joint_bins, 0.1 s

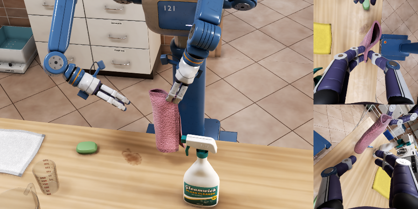R joints 133 13 84 51 -69 -84, 604 -117 227, 0 82 -57, 68 41 61, 44, tips 0 -31 145, 12 30 147, -12 30 147. L joints 146 -13 80 36 -65 -8, 599 46 272, 1 -38 -93, -100 -1 -1, 2, tips 0 12 146, 12 -9 148, -12 -7 148. Torso joints 777. Camera 1586 227 1113, -73 -17 -66, -19 98 -5

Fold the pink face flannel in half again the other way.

133 126 132 129 132 140 89 128 128 128 128 128 128 128 128 128 128 128 128 128 128 128 0 128 128 128 128 128 128 128 128 128 128
